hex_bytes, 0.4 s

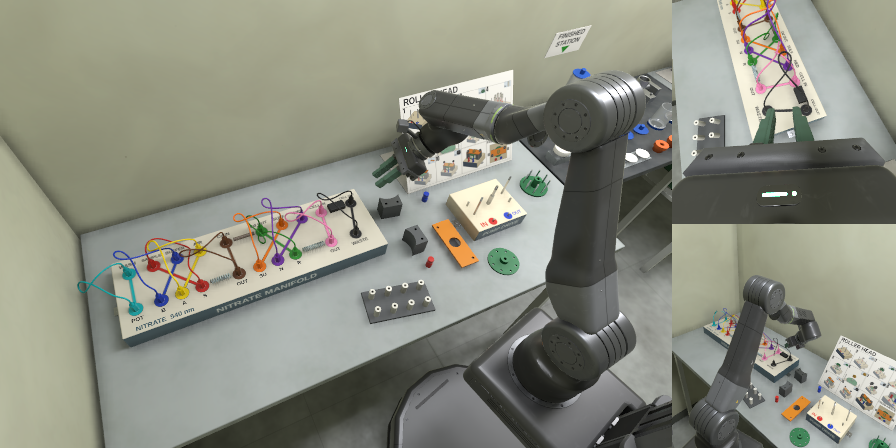R 153 791 749, -66 74 -11, -16 0 99, 24. Base. Camera 1009, 4 80 60, 100 -5 0

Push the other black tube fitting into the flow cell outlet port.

done
